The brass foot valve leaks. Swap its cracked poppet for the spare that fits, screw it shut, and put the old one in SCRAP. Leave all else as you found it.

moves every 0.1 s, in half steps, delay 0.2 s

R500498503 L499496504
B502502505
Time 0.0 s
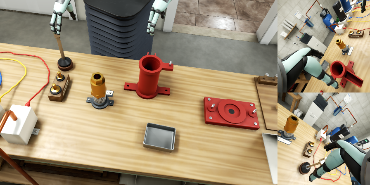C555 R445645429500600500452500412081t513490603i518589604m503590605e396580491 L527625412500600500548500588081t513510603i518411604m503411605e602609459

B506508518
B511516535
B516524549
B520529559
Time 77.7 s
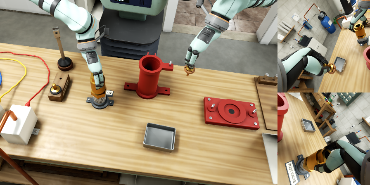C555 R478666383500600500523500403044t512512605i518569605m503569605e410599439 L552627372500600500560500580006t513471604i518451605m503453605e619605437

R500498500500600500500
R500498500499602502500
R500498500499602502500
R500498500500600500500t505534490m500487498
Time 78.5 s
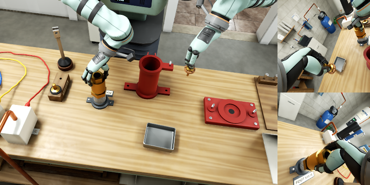C555 R478666382500600500406500465045t512512605i517569605m503569605e444597430 L552627372500600500560500580006t513471604i518451605m503453605e618605437

R497498500500602500500
R497502500500596500500t504526494i500483497m501490498
R497502500500580500500t501509499i500494500m500497500
R499500502500558500500t500499500i500501500m500501500
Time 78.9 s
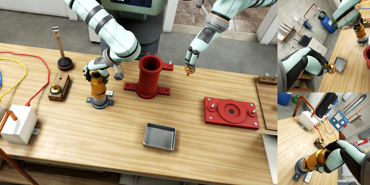C555 R478667382500600500408500539045t512512605i517569605m503569605e455604427 L552627372500600500560500580006t513471604i518451605m503453605e618605437

R499500502498530499500t500499500m500501500
R499500502498502499500t501498500i499501500m500501500
R497498503500476500500t501497500i499501500m500501500
R497498503500452500500t501494500i500504500m500504500e489490501
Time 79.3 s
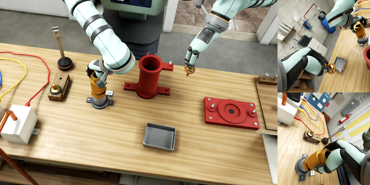C555 R478667382500600500427500568049t511510604i518572605m502571606e457607427 L552627372500600500560500580006t513471604i518451605m503453605e618605437

R499498504500426500500t500494500i501506500m501505500
R497496503500404500500t500497500i501504500
R496496505498394499500i501500500m501500500
R498496506498394499500i500497500m500497500e438472510
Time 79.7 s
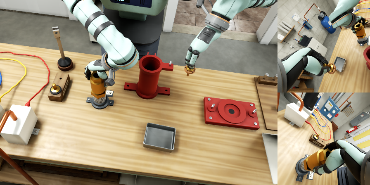C555 R478667382500600500405500530059t512505605i517577606m503576606e452601428 L552627371500600500560500580006t513471604i518451605m503453605e618605437

R499496504500394500500i500497500
R497496503500394500500t501501500 Lt499494499m500503498
R497496503500394500500i500499500
R499498504501394498500
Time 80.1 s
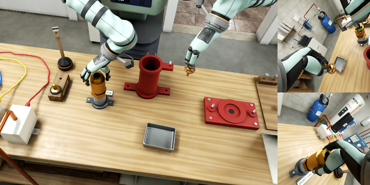C555 R478667382500600500413500451057t512504605i518574606m503574606e437595431 L552627372500600500560500580006t513471604i518451605m503453605e618605437

R499498504501394498500e408520520 Lt500494498i500503498
R497496503501394498500 Lt500496498i500502499m501502499
R496498502501394498500
R496498502500398497500t500503500i500498500m500497500 Lt501495498
